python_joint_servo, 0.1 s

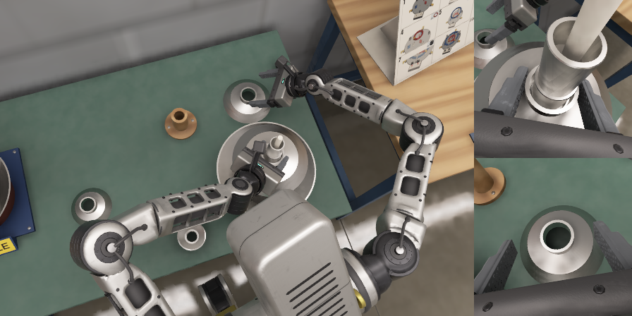R joints 82 55 -103 78 -59 28 -42, 601 -263 821, 53 50 -68, 68 -73 0, 90. L joints 118 9 -114 116 -134 28 81, 377 -157 968, 34 -72 -60, -90 -43 1, 57. Torso joints 338. Base. Camera 167 120 1937, 24 -19 -95, -48 -87 5
right.servo_j([1.440, 0.962, -1.805, 1.359, -1.028, 0.496, -0.725])
right.gripper.move(0.090)
left.servo_j([2.059, 0.156, -1.993, 2.028, -2.344, 0.493, 1.417])
left.gripper.move(0.057)
torso.move(0.338)
base.move(0.000, 0.000, 0.000)

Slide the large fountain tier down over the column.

left.servo_j([2.011, 0.158, -1.990, 2.028, -2.390, 0.515, 1.421])
left.gripper.move(0.047)
